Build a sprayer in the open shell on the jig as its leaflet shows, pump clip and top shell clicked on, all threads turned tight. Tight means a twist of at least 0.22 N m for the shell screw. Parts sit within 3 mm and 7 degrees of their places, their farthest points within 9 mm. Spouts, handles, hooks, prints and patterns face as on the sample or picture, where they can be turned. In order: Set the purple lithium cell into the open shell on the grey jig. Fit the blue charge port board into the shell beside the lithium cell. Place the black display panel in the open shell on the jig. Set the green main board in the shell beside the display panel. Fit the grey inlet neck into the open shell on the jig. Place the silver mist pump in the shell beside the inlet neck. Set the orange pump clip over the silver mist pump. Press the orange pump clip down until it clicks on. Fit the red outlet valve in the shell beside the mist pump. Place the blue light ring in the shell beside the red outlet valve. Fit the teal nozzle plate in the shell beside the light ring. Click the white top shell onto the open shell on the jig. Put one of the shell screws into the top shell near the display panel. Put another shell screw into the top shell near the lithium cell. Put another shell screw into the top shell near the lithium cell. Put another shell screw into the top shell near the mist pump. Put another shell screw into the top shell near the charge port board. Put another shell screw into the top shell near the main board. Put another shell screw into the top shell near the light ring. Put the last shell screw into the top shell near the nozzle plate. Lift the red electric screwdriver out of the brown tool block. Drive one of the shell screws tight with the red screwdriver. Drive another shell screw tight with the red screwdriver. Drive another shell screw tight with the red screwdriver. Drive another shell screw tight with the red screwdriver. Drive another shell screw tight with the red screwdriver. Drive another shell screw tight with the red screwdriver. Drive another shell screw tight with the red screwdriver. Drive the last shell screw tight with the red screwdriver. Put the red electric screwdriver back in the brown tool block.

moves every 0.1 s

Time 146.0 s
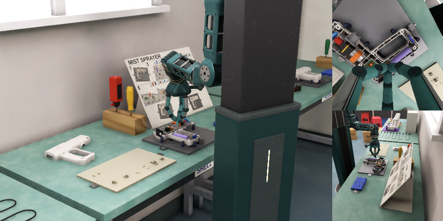C518 R516642676501600494457495410002t500492651i507504651m490506651e544580605

R510500532499557494500t500505498i493497496m510493494
R508500527498557494500i493497496
R507500524498556494500i493497496m510493494
R507500522498556493500i492497496m510493494
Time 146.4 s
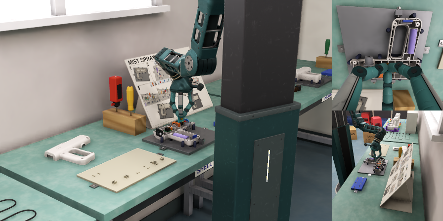C518 R519642687502599490405498468002t500492651i508504651m490506651e533576626

R506499520498556492500i492498496m510493494
R505499518498555492500i492498496m510493494
R505499517498555492500t499505497i492498496m510493494
R506500515500555492500t499505497i492498496m510493494
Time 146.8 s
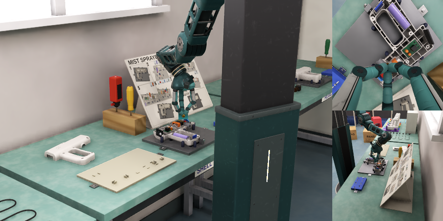C518 R521642694503599486411509545002t500492651i507504651m490506651e526564650

R506500513503556493500t499505497i492498496m510493494
R506500511505555494500t499505497i492498496m511493494
R505500511506555495500t499505498i493498496m511493494
R505500511506555496500t499505498i493498496m511493494
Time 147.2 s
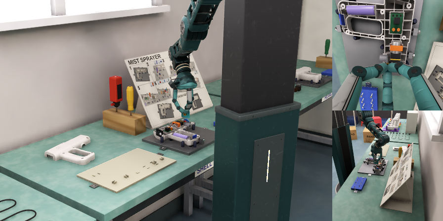C518 R523642700502600491469509595002t500491651i508504651m490506651e529552666

R505500511505556496500t499505498i493498496m510493494
R505500510503557497500t499505497i492498496m510493493
R504501510502557498500t499505497i492498496m511493493
R504501510502557498500t499505497i493498496m510493494
